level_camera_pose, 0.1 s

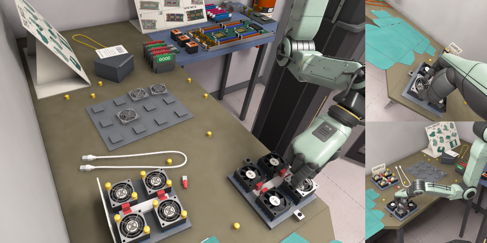R 331 517 357, 2 100 -4, -86 0 -51, 23, tips 20 27 148, 20 84 150, 8 54 76, -13 51 67. Base. Camera 594, 4 69 73, 100 -5 0
R583629339502600496414500449023t500500500i500500500m500500500r500500500 B500500500

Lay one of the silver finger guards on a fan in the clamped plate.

R582631339502600496414500449007t501510498i501490498
